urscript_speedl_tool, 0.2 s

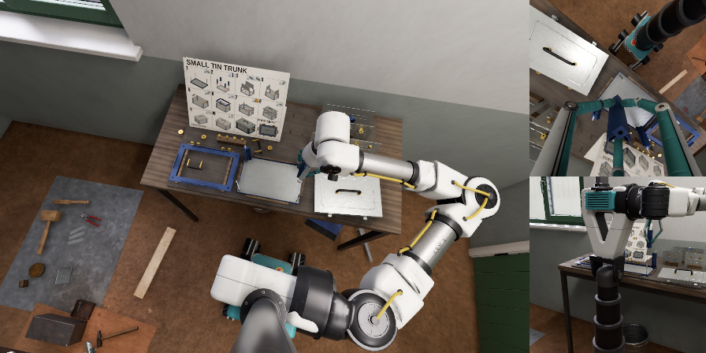R 132 831 328, -10 100 1, -99 -10 6, 14, tips 0 -12 199, 9 8 199, -13 9 200. Base. Camera 1049, 0 93 36, 100 0 0

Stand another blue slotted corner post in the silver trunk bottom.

speedl(in_tool([0.111, 0.012, 0.070, -0.02, 0.04, -0.33]), a=5)
rq_move(255)
set_thumb([-0.003, -0.007, 0.002])
set_index([0.009, 0.000, 0.002])
set_middle([0.000, 0.000, 0.000])
set_base([0.000, 0.000, 0.00])
